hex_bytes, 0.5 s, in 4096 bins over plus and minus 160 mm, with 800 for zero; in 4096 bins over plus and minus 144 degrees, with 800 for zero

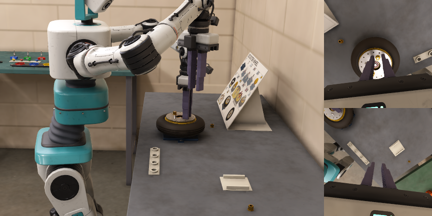R 113 335 1302, 0 100 0, 67 0 -75, 24. L 112 542 1638, 0 100 0, -34 0 -94, 24. Base. Camera 1486, 1 30 95, 100 -2 0

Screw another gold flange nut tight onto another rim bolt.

800800800800800800D088AD6A060F80180169DB7F800800800
